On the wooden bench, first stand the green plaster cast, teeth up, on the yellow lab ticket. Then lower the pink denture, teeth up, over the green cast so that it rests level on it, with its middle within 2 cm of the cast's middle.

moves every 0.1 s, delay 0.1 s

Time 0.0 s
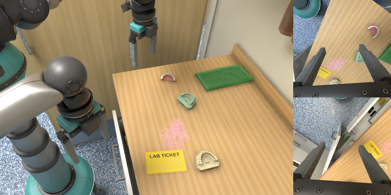C548 R467625319499600500566501575080e410576285 L498624404500600500567501575080e460561460

hold
L503502500
L506504499500501500500
L514509498500502500500
L522515497500504500500
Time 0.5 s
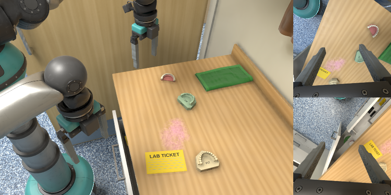C548 R466625319499600500566501575080e410576285 L500625404500600500567501574080e461562459

L532522496500505500500
L540526494500506500500
L544530494501506499500
L546531494501506499500
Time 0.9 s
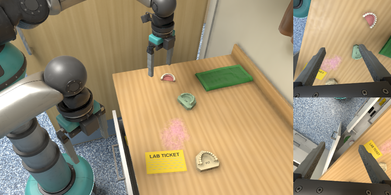C548 R466625319499600500566501575080e410576285 L515635401499600499573501569080e469575454

L545531494500507499500
L544531494500507499500
L539531495501506499500
L532530495501505499500
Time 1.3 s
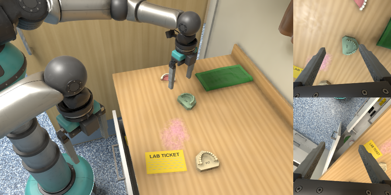C548 R467625319499600500566501575080e409576285 L533649399499600499579501562080e477594440

L523526497
L515522498500502498500
L508516500
L503510500
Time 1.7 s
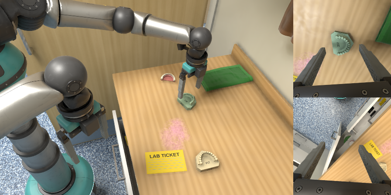C548 R467625319499600500566501575080e410576285 L542660398499600500581501558080e481600428

L501505500
hold
hold
L500501500
L500506500500501500500
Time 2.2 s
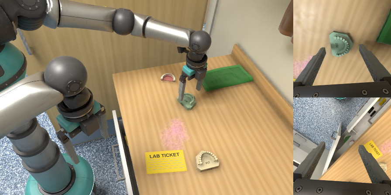C548 R466625319499600500566501575080e410576285 L542662398500600500581500558080e481601427

L500513500
L500517500500501500500
L500518501
L500515501500501500500
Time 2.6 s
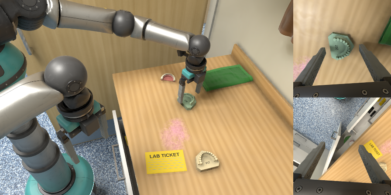C548 R467625319499600500566501575080e410576285 L542666398500600500582500557080e481602426

L500511500500501500460
L500507499500500500460
L500504500501500500460
L500501501501500500460
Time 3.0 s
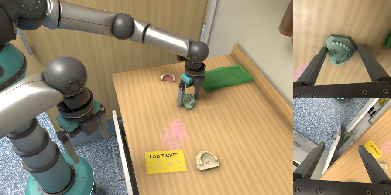C548 R466625319499600500566501575080e410576285 L542671398500600500582500557070e480604425

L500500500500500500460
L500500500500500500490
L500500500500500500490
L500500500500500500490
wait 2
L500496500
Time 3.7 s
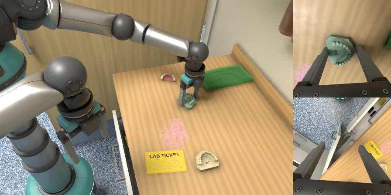C548 R466625319499600500566501575080e410576285 L542672398500600500583500556063e481604425

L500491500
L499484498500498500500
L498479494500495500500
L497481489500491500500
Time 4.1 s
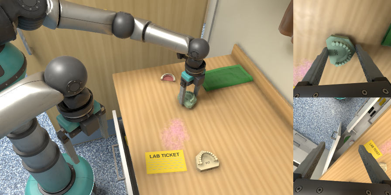C548 R467625319499600500566501575080e410576285 L542667397500600500581500558064e481603426

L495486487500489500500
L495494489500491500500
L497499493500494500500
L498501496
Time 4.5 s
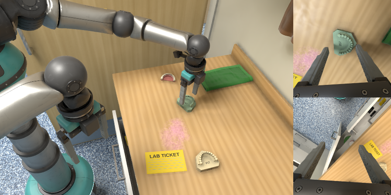C548 R466625319499600500566501575080e410576285 L540662393500600500573500569064e481602426

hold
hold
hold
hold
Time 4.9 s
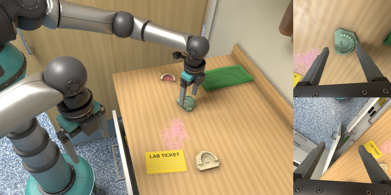C548 R466625319499600500566501575080e410576285 L540662392500600500572500570061e481602426

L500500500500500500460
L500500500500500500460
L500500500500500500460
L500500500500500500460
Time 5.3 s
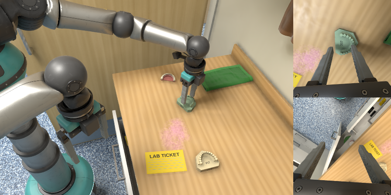C548 R466625319499600500566501575080e410576285 L540662392500600500572500570037e481602426

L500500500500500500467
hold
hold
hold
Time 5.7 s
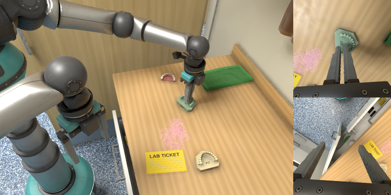C548 R466625319499600500566501575080e410576285 L540662392500600500572500570001e481602426

L501500502500502500540
L502500505500504500540
L504500507500506500540
L504501508500508500540
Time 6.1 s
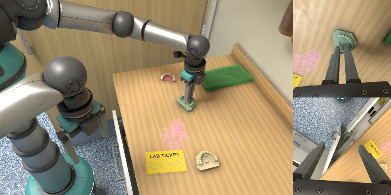C548 R466625319499600500566501575080e410576285 L540662393500600500575500567014e481602426

L502505506500506500540
L501510503500503500540
L501515501500501500540
L500517500500500500535
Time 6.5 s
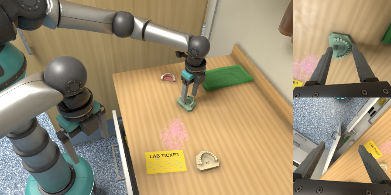C548 R466625319499600500566501575080e410576285 L541665395500600500579500561050e481602426

L500516500
L500512500500500500460
L500507500500500500460
L500503500500500500460
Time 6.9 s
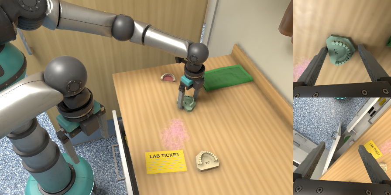C548 R466625319499600500566501575080e410576285 L541671395500600500579500561070e481605424

L500501500500500500460
L500501500500500500490
L500501500500500500490
L500501500500500500490
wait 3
L500497500
L500492499e501494504
L499484497500498500500
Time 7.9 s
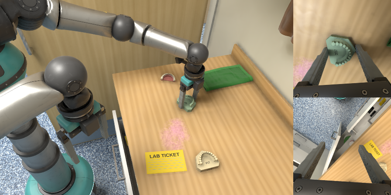C548 R467625319499600500566501575080e410576285 L541671395500600500579500561063e481605424

L498479495500495500500
L496481490500491500500
L495486487500489500500
L496493489500491500500
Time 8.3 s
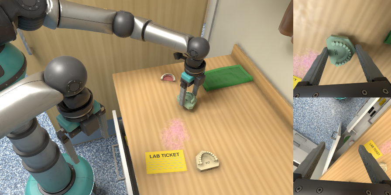C548 R466625319499600500566501575080e410576285 L540663392500600500573500568063e481602426

L497497492500494500500
hold
hold
hold
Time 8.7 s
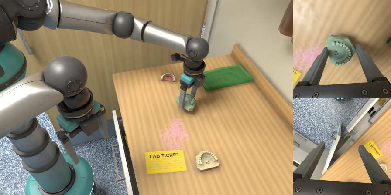C548 R467625319499600500566501575080e410576285 L539662389500600500568500573063e481602425

L498500495499498500500
L496500489500496500500
L492500480500494500500
L488500470500491500500
L484500461500488500500
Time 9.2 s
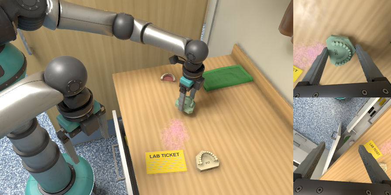C548 R467625319499600500566501575080e410576285 L537662385500600500564500577063e482603423

L482500455500487500500
L481500452500486500500
L481500452500485500500
L481500452500485500500
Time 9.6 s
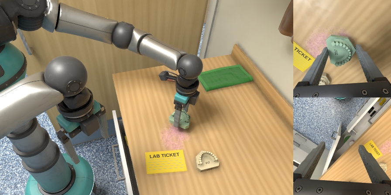C548 R467625319499600500566501575080e410576285 L529662366500600500548500588063e482607414

L480500453500485500500
L481500454500485500500
L482501456499486499500
L485504463499489499500
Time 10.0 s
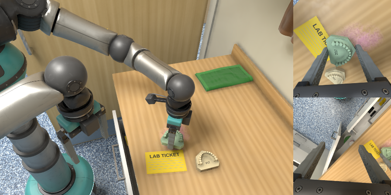C548 R466625319499600500566501575080e410576285 L521662346500600500528500596063e481610400

L489507473500492500500
L494511484500495500500
L497515492500497500500
L499515497
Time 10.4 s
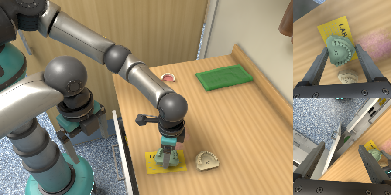C548 R467625319499600500566501575080e410576285 L516665334500600500515500599063e479612390

L499512499
L500509500
L500506501
hold
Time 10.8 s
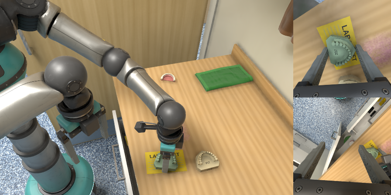C548 R466625319499600500566501575080e410576285 L516670333500600500514500599063e478614389

hold
L500500500500500500500
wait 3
L500500500500500500517
hold
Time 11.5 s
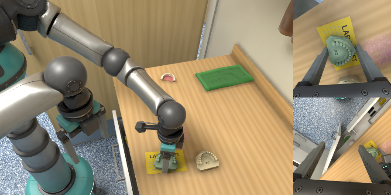C548 R466625319499600500566501575080e410576285 L516671333499600500514500599063e478614389

hold
hold
hold
hold
L500498500
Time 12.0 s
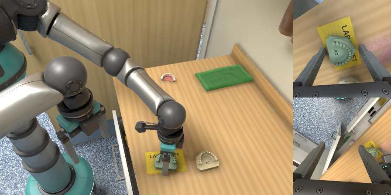C548 R466625319499600500566501575080e410576285 L516671333499600500514500599080e478614389

L500494500500500499500
L501485500
L500478501
L500477505
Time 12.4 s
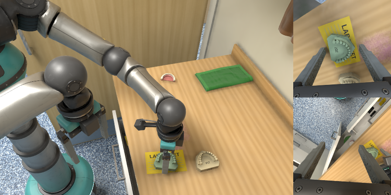C548 R466625319499600500566501575080e410576285 L516666333500600500514500599080e478613389

L501481512
L502487524500501499500
L502494535500501498478
L503498546
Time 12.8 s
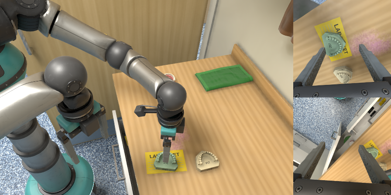C548 R467625319499600500566501575080e410576285 L516659341502600500515500599080e480612395

L504499551500501498500
L504500554500501498500
L504501555500501498500
L504500555500501498500
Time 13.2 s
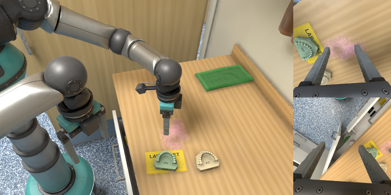C548 R466625319499600500566501575080e410576285 L518659362505600499516500599058e479613415

L504500554499501497500
L504500555499501497500
L504500554500501498500
L504500552500501498500e486460543
